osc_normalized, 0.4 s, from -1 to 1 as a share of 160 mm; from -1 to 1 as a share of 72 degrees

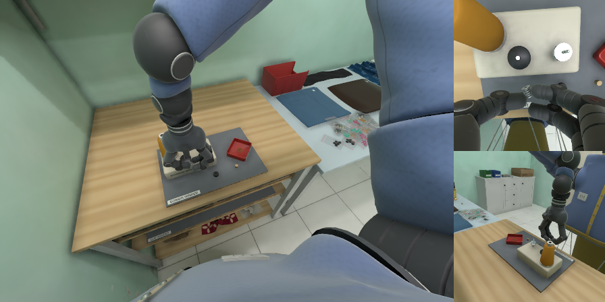R 454 20 91, 5 1 -100, 1 -100 -1, 3, tips 0 -15 159, 15 11 160, -15 9 160. Camera 129 -20 546, 61 -14 -78, -23 -97 0

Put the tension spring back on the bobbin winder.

[0.215, -0.176, 0.149, -0.006, 0.026, 0.082, 1.00, 0.000, 0.000, 0.000, 0.000, 0.000, 0.000, 0.000, 0.000, 0.000]
